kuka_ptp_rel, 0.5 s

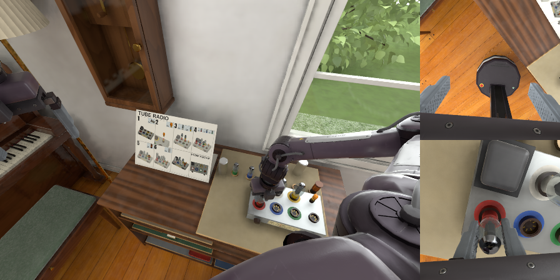R joints 71 82 -109 112 -55 -16 139, 318 -385 113, 0 0 -100, -42 -91 0, 30. L joints 149 18 -132 90 -75 55 148, 494 136 550, 0 0 -100, 0 -100 0, 110. Torso joints 867. Base. Head -29 46. Camera 127 -42 799, 61 -33 -72, -48 -88 0

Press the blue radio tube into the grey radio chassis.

R: PTP_REL {A1 0.29, A2 0.31, A3 0.30, A4 0.14, A5 -0.59, A6 0.29, A7 -0.03}
R: GRIP(46.3)
L: PTP_REL {A1 -0.17, A2 -0.34, A3 -0.06, A4 -0.39, A5 0.01, A6 0.13, A7 -0.08}
